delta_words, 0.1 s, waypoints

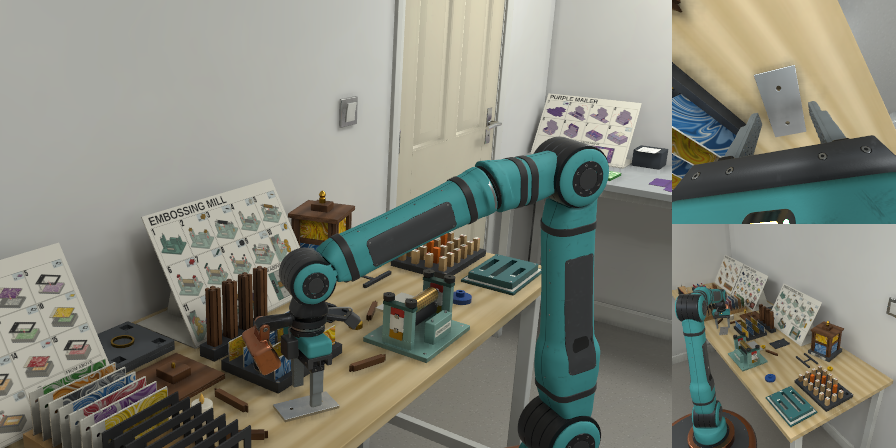R -40 719 1214, 0 100 0, 46 0 -89, 66. Base. Camera 756, 1 31 95, 100 -2 0

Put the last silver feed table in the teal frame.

R down 10 away 1 cw 1 B500500500
